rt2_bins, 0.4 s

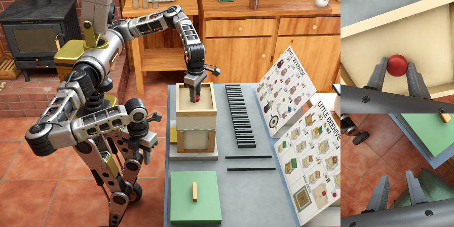R 320 -399 1054, 0 0 -100, 94 -34 0, 30. L 457 -39 1076, 0 0 -100, -34 -94 0, 34. Base. Camera 597 -1172 1877, -17 77 -61, 98 19 -4

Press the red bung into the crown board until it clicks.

0 144 132 114 128 128 141 185 128 128 135 128 129 128 126 128 128 128
